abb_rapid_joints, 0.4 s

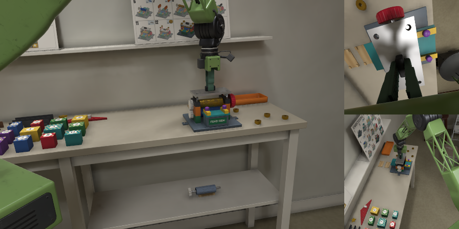R joints 4 47 94 0 39 44, 918 -53 128, 0 0 -100, -74 -68 0, 13. Torso joints 681. Base. Camera -22 -498 382, 79 53 -32, 54 -84 -5
MoveAbsJ [3.5,46.8,94.4,-0.1,38.7,43.9], vmax, fine, tool0;
g_MoveTo 13.3;
Set_torso [680.9];
Set_base [0.0,0.0,0.0];

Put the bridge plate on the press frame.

MoveAbsJ [3.5,47.3,94.3,-0.1,38.2,43.9], vmax, fine, tool0;
g_MoveTo 0.2;
Set_base [-0.1,0.1,0.0];
